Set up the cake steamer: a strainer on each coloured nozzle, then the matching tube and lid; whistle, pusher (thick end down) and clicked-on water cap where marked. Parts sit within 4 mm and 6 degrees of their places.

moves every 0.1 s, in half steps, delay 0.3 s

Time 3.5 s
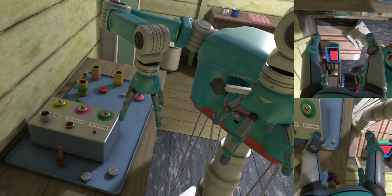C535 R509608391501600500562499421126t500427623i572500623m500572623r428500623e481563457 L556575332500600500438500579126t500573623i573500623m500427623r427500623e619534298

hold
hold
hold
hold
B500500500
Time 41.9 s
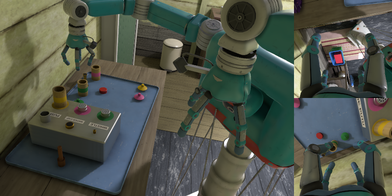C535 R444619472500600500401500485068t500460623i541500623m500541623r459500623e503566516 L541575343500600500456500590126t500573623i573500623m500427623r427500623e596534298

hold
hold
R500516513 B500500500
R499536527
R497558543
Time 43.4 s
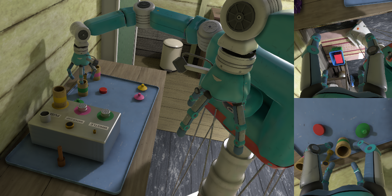C535 R442647491500600500401500486068t500460623i541500623m500541623r459500623e506577522 L541575343500600500456500590126t500573623i573500623m500427623r427500623e596534298

R501510498t500505500i495500500m500495500r505500500
R501524498
R503530500t500505500i495500500r505500500
R502528501t500505500i495500500m500495500r505500500
R502520501t500505500i495500500m500495500r505500500
R502512501t500505500i495500500r505500500
Rt500505500i495500500m500495500r505500500
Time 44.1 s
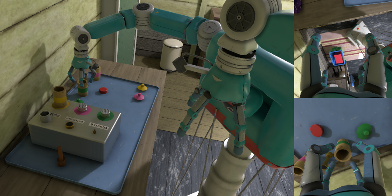C535 R442652490500600500401500486058t500465623i536500623m500536623r464500623e505580522 L541575343500600500456500590126t500573623i573500623m500427623r427500623e596534298

R501498498t500505500i495500500m500496500r505500500
Rt500505500i495500500m500496500r506500500
Rt500505500i495500500m500496500r506500500
Rt500501500i495500500m500501500r501500500
R502496501t500504499i495500499m500495499r506500498
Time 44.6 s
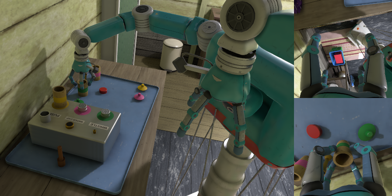C535 R443655490500600500401500486045t500472623i529500623m500530623r471500623e505581521 L541575343500600500456500590126t500573623i573500623m500427623r427500623e596534298

R502490501t500508496i489500495m500488496r512500495
R502482501t500511495i486500494m500484494r516500493e502484501
R506472492t500509496i488500495m500488496r513500495
R512462481m500488496
R522456461t500510497i486500495m500486496r515500495
R532448441t500511496i485500494m500484495r516500494
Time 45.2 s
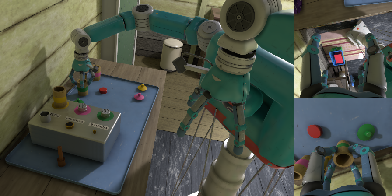C535 R443652490500600500401500486041t500474623i527500623m500529623r473500623e505578522 L541574343500600500456500590126t500573623i573500623m500427623r427500623e596533297

R544442423i484500493m500484494r517500493
R549438412i484500494
R552440409t500512496
R551444406
R553446404e483484467
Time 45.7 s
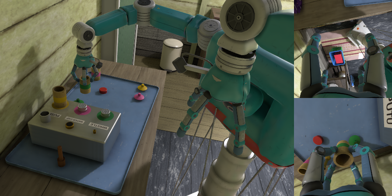C535 R451639475500600500401500485040t500475623i526500623m500528623r473500623e505572521 L541575343500600500456500590126t500573623i573500623m500427623r427500623e596534297

R553448404e480482460
R553454404e476488449
R555458401e475490441
R553468404e476494436
R548480413e479500439
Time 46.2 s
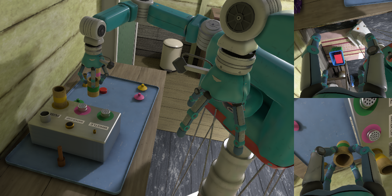C535 R465625449500600500401500486040t500475623i526500623m500528623r473500623e500568511 L541575343500600500456500590126t500573623i573500623m500427623r427500623e596534298

R539496432e485502451
R527510455
R513508477
hold
R502498501
